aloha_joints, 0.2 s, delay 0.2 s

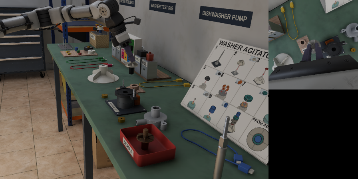R joints -44 98 81 88 102 82 -48, 893 -3 179, 44 2 -90, 5 -100 0, 14. Torso joints 598. Camera 719 -1073 448, 16 92 -35, 99 -16 4
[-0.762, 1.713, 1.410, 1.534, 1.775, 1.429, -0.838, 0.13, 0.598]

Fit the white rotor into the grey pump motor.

[-0.675, 1.725, 1.428, 1.648, 1.791, 1.447, -0.987, 0.00, 0.598]
